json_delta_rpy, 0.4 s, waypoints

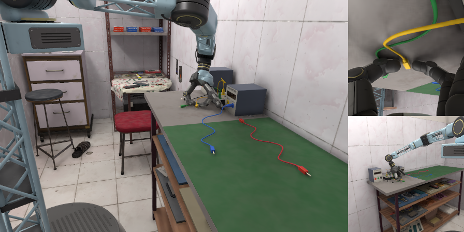R 684 -128 856, -37 -21 -91, 30 -95 9, 21, tips 0 -23 156, 30 122 160, 0 22 160, -30 124 157. Camera -100 -922 1242, 58 72 -37, 78 -62 2

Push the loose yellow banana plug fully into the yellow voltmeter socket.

{"arm": {"position": {"x": -0.3, "y": -5.4, "z": -2.7}, "rotation": {"roll": -0.7, "pitch": 0.0, "yaw": -0.3}, "grip": 0.06, "thumb": {"thumb_x": 0.0, "thumb_y": 4.7, "thumb_z": 1.6}, "index": {"index_x": 0.0, "index_y": 3.1, "index_z": -3.1}, "middle": {"middle_x": 0.0, "middle_y": -8.4, "middle_z": 0.0}, "ring": {"ring_x": 0.0, "ring_y": 0.1, "ring_z": 0.6}}}
